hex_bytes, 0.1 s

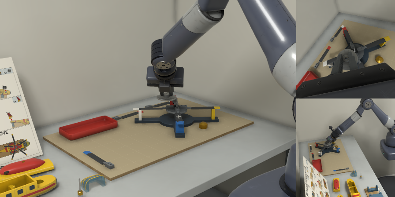R 57 409 1334, 7 71 70, 99 0 -11, 18. Base. Camera 533, 0 31 95, 100 1 0

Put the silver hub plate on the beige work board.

7227667F9800800800FEF800800800
